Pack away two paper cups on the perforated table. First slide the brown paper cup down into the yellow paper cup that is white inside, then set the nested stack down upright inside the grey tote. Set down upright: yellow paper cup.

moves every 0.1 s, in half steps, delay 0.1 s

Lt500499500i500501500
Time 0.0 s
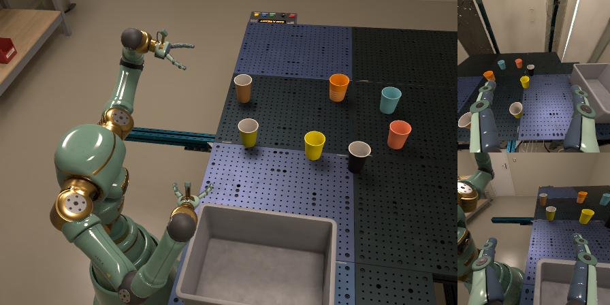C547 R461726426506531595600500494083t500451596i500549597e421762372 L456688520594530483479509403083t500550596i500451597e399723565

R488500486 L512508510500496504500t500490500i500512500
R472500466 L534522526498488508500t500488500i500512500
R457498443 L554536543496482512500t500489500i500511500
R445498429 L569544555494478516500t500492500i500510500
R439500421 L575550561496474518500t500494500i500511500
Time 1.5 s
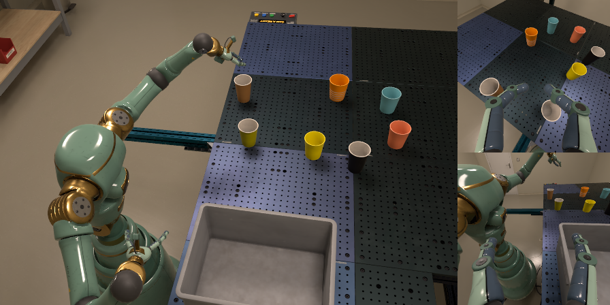C547 R434726391506531595600500494083t500450596i500549597e394763356 L498727564570566527536500407018t500517596i500488596e420738561

L523578574496474518500
L515580576496474518500t500503501i500493502
L507580576494474518500
L503580576494474516500
L503582574496474516500
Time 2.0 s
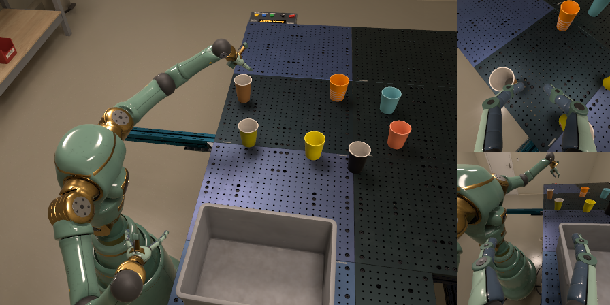C547 R434726391506531595600500494083t500450596i500549597e394763356 L502748584550578538557503418022t500517596i500484597e425743558

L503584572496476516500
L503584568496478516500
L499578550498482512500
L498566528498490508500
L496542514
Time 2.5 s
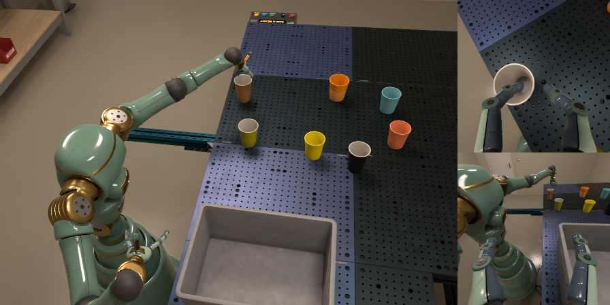C547 R434726391506531595600500494083t500450596i500549597e394763356 L503770600532584543571509430023t500517596i500483597e435744551

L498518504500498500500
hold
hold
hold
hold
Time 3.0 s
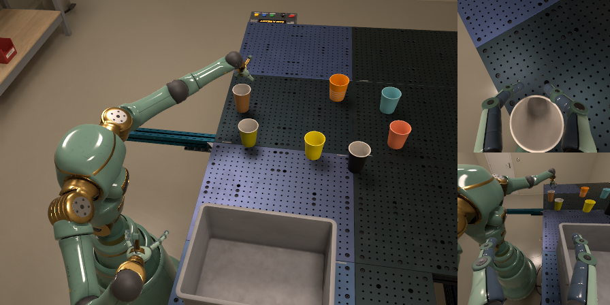C547 R434726391506531595600500494083t500450596i500549597e394763356 L503774601530585544572510431023t500517596i500483597e437745549

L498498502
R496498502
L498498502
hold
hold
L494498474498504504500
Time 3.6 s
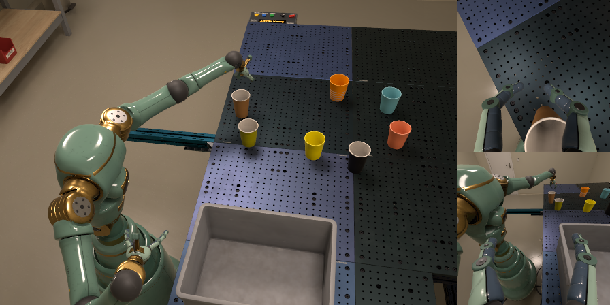C547 R433726391506531595600500494083t500450596i500549597e393763356 L503774601530585544572510431023t500517596i500483597e437745549

L491496446494506506500
L489496428490508508500
L489496420490510510500
L487498420490510512500
L489502430492508510500
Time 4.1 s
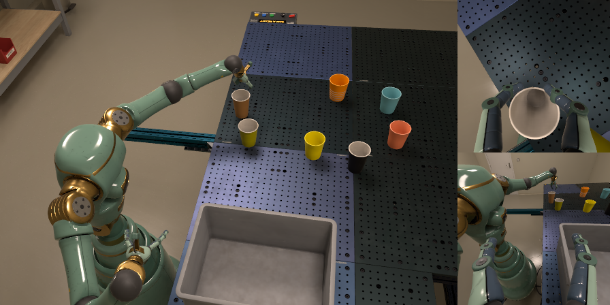C547 R433726391506531595600500494083t500450596i500549597e393763356 L501773587528589537567510426023t500517596i500483597e430748554

L493518454494506506500
L496534478
L498540494
L498538500
L498524502
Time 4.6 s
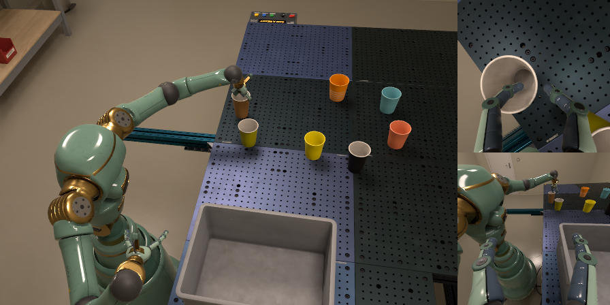C547 R433726391506531595600500494083t500450596i500549597e393763356 L499778576525591532563510423023t500517596i500483597e427751555

hold
hold
Lt500495500i500505500
hold
Lt500495500i500505500
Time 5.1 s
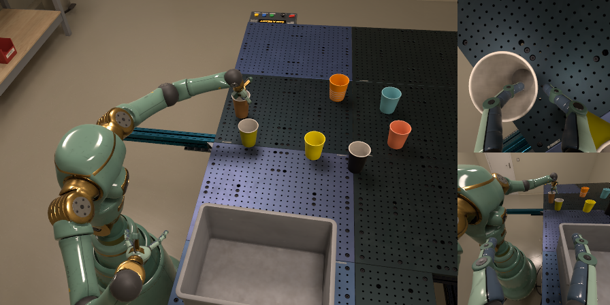C547 R433726391506531595600500494083t500450596i500549597e393763356 L499782576525591532563510423018t500515596i500485597e427752555

Lt500495500i500505500
Lt500495500i500505500
Lt500495500i500505500
Lt500495500i500505500
Lt500495500i500505500
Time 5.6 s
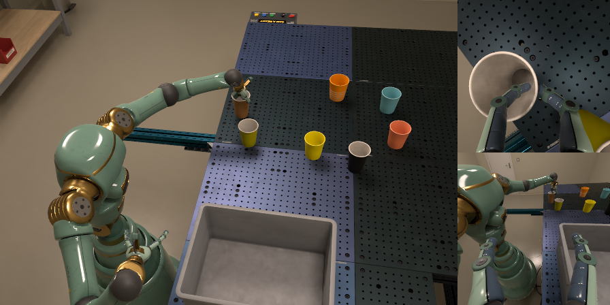C547 R433726391506531595600500494083t500450596i500549597e393763356 L499782576525591532563510423004t500507596i500493597e427752555

Lt500495500i500506500
Lt500496498i500507497
Lt500494496i500511493
hold
Lt500491496i500512494
L500496500
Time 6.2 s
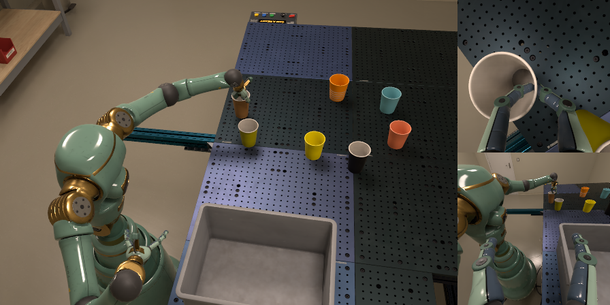C547 R433726391506531595600500494083t500450596i500549597e393763356 L499782576525591532563510423000t500505596i500496597e427752555

L500472500
L498444502
L498418502
L498404498
L498404482500508500500
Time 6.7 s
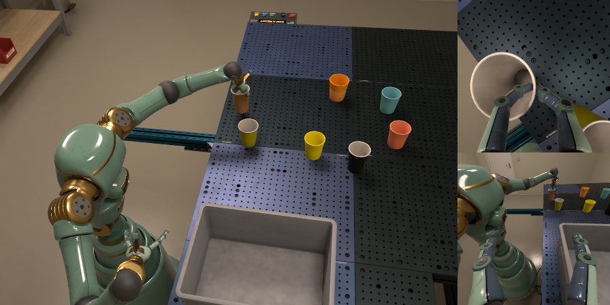C547 R433726391506531595600500494083t500450596i500549597e393763356 L499771576525591532563510423000t500503596i500495597e428749555

L498414464500516500500
L499444444500526500500
L499474428500532500500e504508496
L499492422500534500500
L499498420500536500500
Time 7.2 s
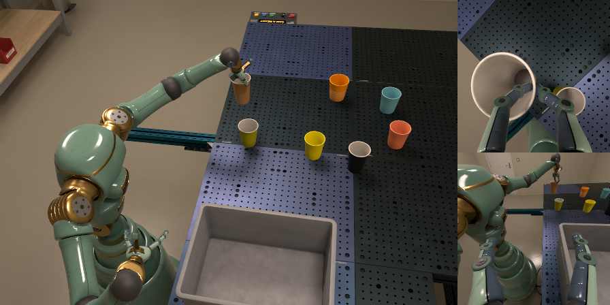C547 R433726391506531595600500494083t500450596i500549597e393763356 L500754565530591527549510413000t500503596i500495597e432745553

L499500422500536500500
L499500422500536500500e504500498
L501500422500536500500e506498496
L499500428498532500500
L499500442498526500500
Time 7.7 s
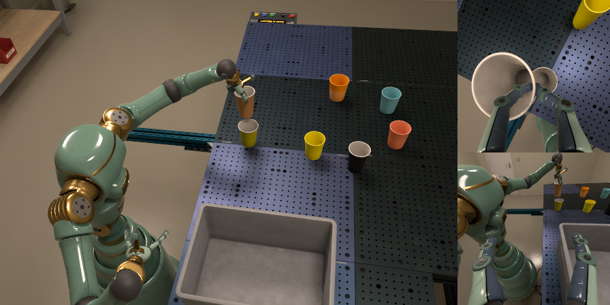C547 R433726391506531595600500494083t500450596i500549597e394763356 L500754543537591517518510402000t500503596i500495597e432746553

L498500458500520500500
L500498478500512500500
hold
L498500500
hold
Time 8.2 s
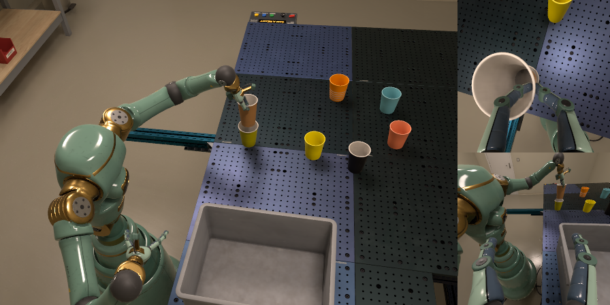C547 R433726391506531595600500494083t500450596i500549597e393763356 L500753533539591510503510401000t500503596i500495597e434747551

L498504502
L498522502502500500500
L498542500504500500500
L498554500504500502500
L500558502
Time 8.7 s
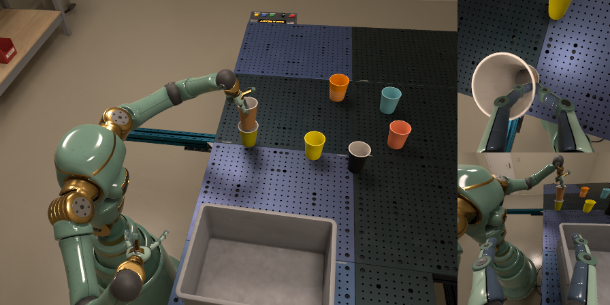C547 R433726391506531595600500494083t500450596i500549597e393763356 L500758533539591512503511401000t500503596i500495597e433749551

L500558502
L498556502
L498546502
L498534502
L498526502
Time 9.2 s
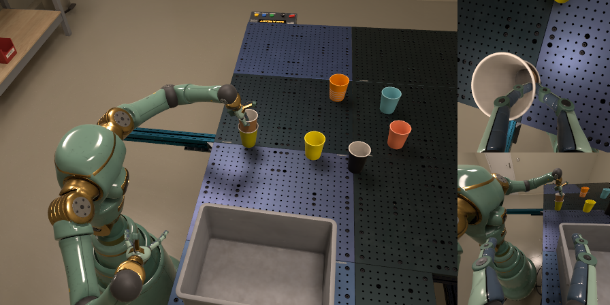C547 R433726391506531595600500494083t500450596i500549597e393763356 L500773533538592512503512401000t500503596i500495597e429753553

L498522502
hold
L498504500
hold
hold
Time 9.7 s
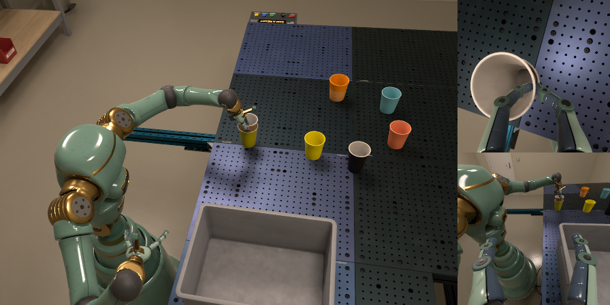C547 R433726391506531595600500494083t500450596i500549597e393763356 L500777533538592512503512401000t500503596i500495597e428754553

Lt500495498i500510496
L500498500t500498499i500503499
L500498498t500501500i500499500
L498502498t500503500i500497500
L498516500498498504500t500505500i500495500
L498530504496498506500t500511499i500490499
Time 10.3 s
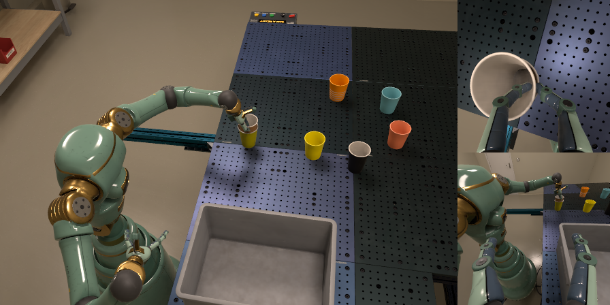C547 R433726391506531595600500494083t500450596i500549597e393763356 L500778532538592512503512401002t500506597i500493597e428754553

L500534504496500506500t500509500i500492500
L500528506i500495500
L498516504
hold
hold
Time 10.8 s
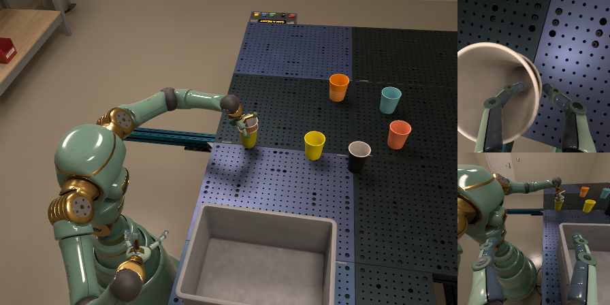C547 R433726391506531595600500494083t500450596i500549597e393763356 L500785533535593511503510401020t500516597i500485597e428756553

Lt500495500i500506500
L500500502
Lt500494500i500506500
Lt500495500i500506500
Lt500495500i500506500
Lt500494500i500506500
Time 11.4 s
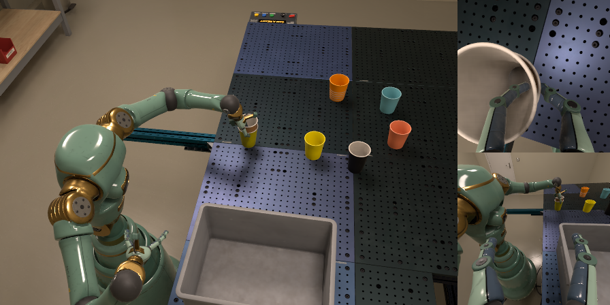C547 R433726391506531595600500494083t500450596i500549597e393763356 L500785533535593511503510401007t500509597i500491597e428756553

Lt500494499i500506499
Lt500497498i500506497
Lt500494496i500513493
Lt500492495i500515491
Lt500491496i500514493
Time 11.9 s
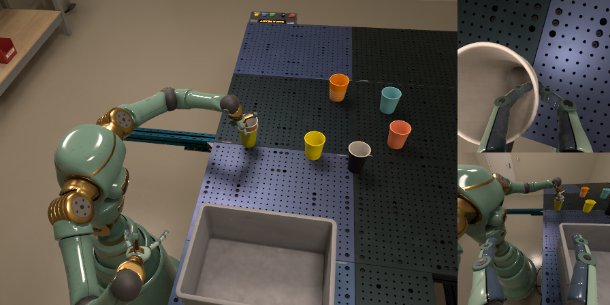C547 R433726391506531595600500494083t500450596i500549597e393763356 L500785533535593511503510401001t500506597i500495597e428756553

L498494502t500491496i500513494
L498470500498500500500
L498440496i500513493
L496420478498504502500
L495414456498510502500
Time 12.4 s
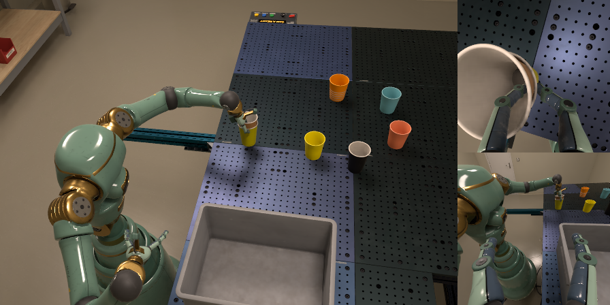C547 R433726391506531595600500494083t500450596i500549597e393763356 L500781533535593510503509400000t500506596i500495597e429754553

L493426432498514500500
L491442414500518500500e540486470
L489452404500518500500e540476470
L489456402500520500500e540462470
L487456402500520500500e540458466
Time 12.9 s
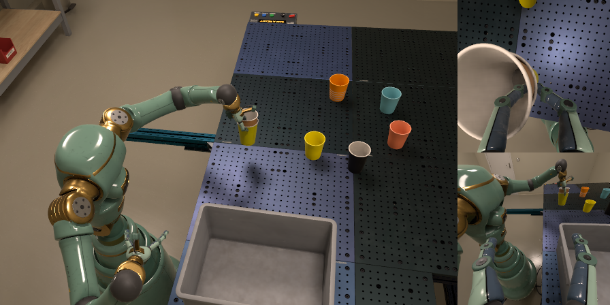C547 R433726391506531595600500494083t500450596i500549597e394763356 L498761514535594504490509401000t500506596i500495597e439749546

L487456402498520500500e540456460
L489458402498520500500e541452454
L489458404500520500500e539444450
L487458404500520500500e535440446
R498498502 L487456404498520500500e531446442
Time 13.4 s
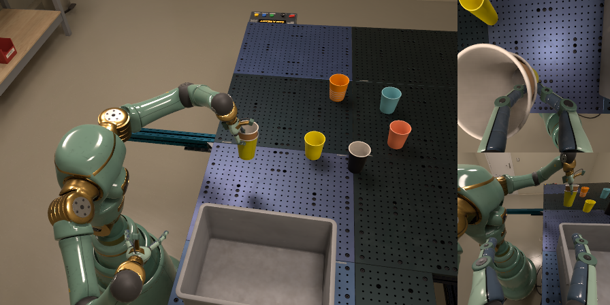C547 R433726391506531595600500494083t500450596i500549597e394763356 L496750487535594498472509405000t500506596i500495597e450737535

L487456404498520500500e529448436
L489458404500520500500e523450428
L489460402500520500500
L489464400498520500500
L489468400498520498500
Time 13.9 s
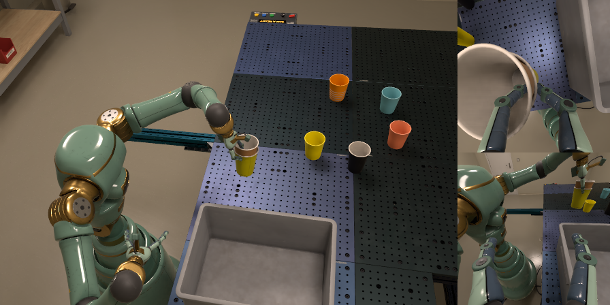C547 R433726391506531595600500494083t500450596i500549597e394763356 L493739460534594492455509411000t500506596i500495597e457723517

L489474398500520498500
L489480396500520500500
L487488396500522500500
L487494396498522500500
L489496396498522500500
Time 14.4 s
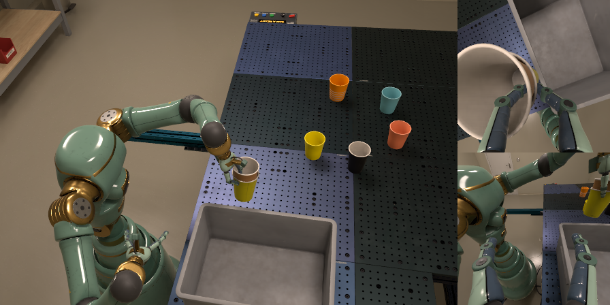C547 R433726391506531595600500494083t500450596i500549597e394763356 L491733432532594485439509422000t500506596i500495597e458717493

L489498396500522498500
L489502396500522498500
L489518402498520500500
L491536416498518500500
L495546450
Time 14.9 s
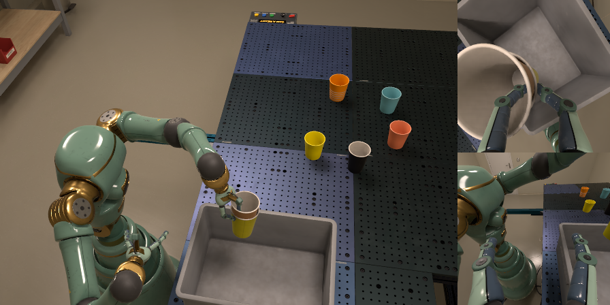C547 R433726391506531595600500494083t500450596i500549597e394763356 L489733405529593479425509434000t500506596i500495597e448715465

L496546482500504500500
L498530500
hold
L496500504
hold
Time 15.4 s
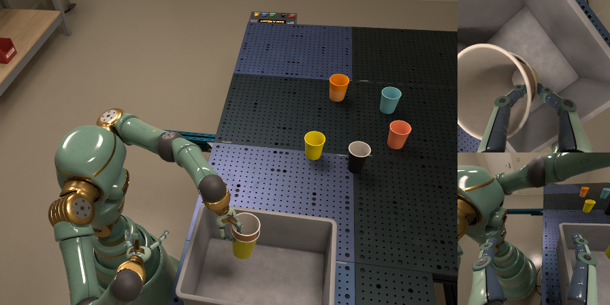C547 R434726391506531595600500494083t500450596i500549597e394763356 L488743396527594477421508439000t500506596i500495597e444720458

hold
hold
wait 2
L498498508
hold
hold
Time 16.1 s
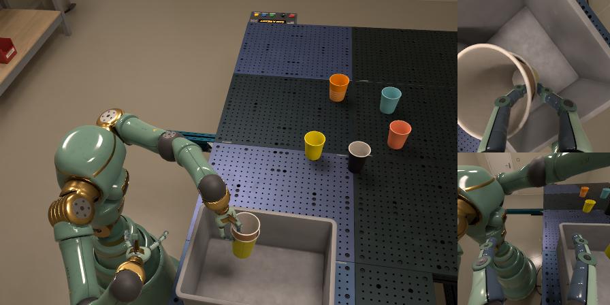C547 R433726391506531595600500494083t500450596i500549597e394763356 L488743396527594477421508439000t500506596i500495597e445720458

hold
L496530502502500496500
L496564504504500494500
L498590504504500492500
L500602504506500490500
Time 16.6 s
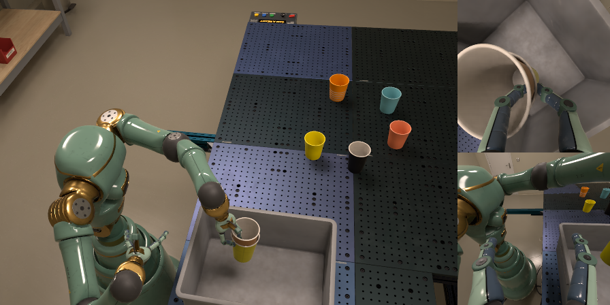C547 R433726391506531595600500494083t500450596i500549597e394763356 L488752396530593479421512439000t500506596i500495597e448723461

L498608504506500490500
L498604504506500490500
L498586504504500492500
L498566502504500494500
L498546502
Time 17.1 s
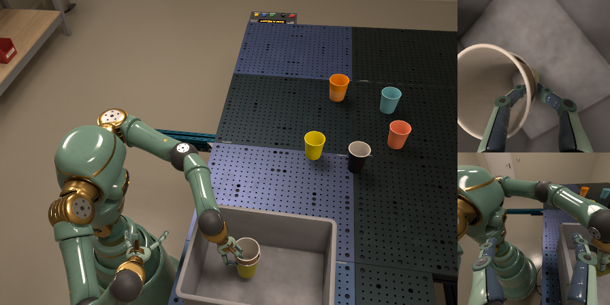C547 R433726391506531595600500494083t500450596i500549597e394763356 L488778396537591484422521440000t500506596i500495597e451737463

L498532502
L500516504
Li500514492
hold
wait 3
L498496502
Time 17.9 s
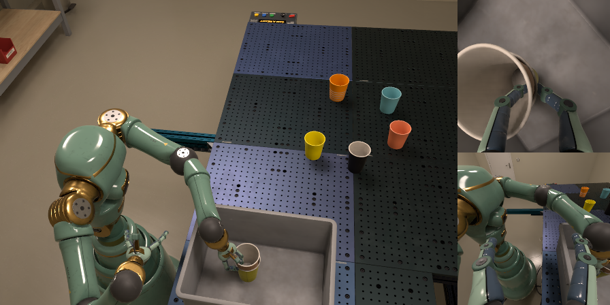C547 R433726391506531595600500494083t500450596i500549597e394763356 L488784396538591485423522441000t500506596i500495597e450741463

hold
L498498502
hold
hold
L496498502t500496499i500507497
L496498500t500499500i500501500
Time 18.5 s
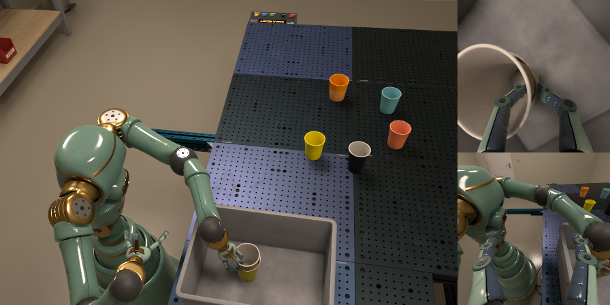C547 R433726391506531595600500494083t500450596i500549597e394763356 L488784396538591485423522441000t500506596i500495597e450741463

L496498500t500502500i500498500
L496494500t500504499i500496499
L496472502t500511499i500489499
L496444504t500522500i500478499
L496420506t500530500i500470500
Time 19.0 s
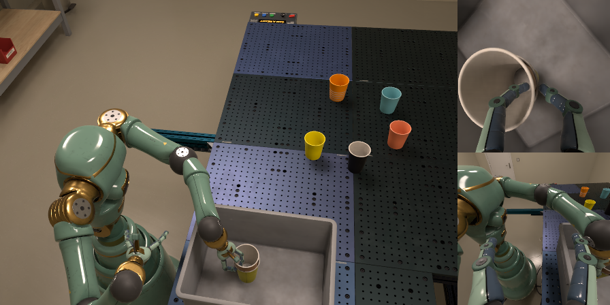C547 R433726391506531595600500494083t500450596i500549597e394763356 L488780396538591485423522441016t500514596i500488597e450740462

L496406508t500531500i500467500
L492400512
L486400518
L482402524
L482408526t500501500
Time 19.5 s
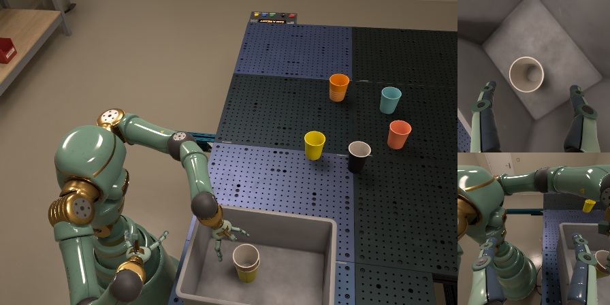C547 R433726391506531595600500494083t500450596i500549597e394763356 L486755398538591485423522441083t500549596i500451597e451727465

L484426522
L488448516
L494472510
hold
hold
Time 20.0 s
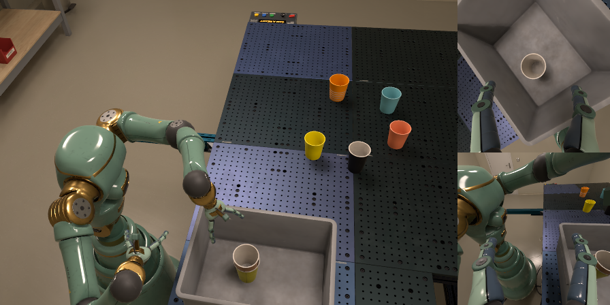C547 R433726391506531595600500494083t500450596i500549597e394763356 L483741402538591485423522441083t500550596i500451597e450718468

L498498502
hold
hold
hold
hold
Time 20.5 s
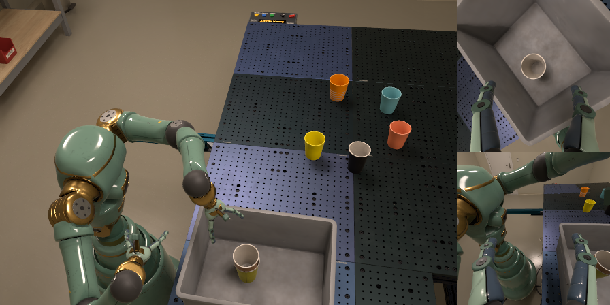C547 R433726391506531595600500494083t500450596i500549597e394763356 L483741402538591485423522440083t500550596i500451597e450718468

hold
hold
hold
hold
hold
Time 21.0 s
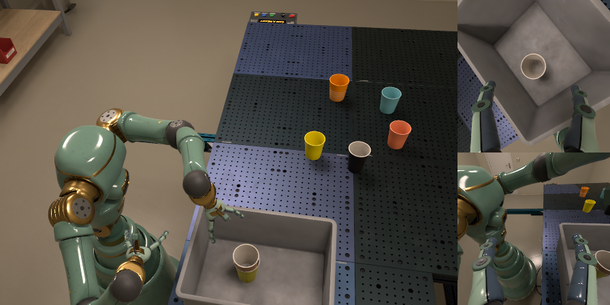C547 R433726391506531595600500494083t500450596i500549597e394763356 L483741402538591485423522440083t500550596i500451597e450718468

done
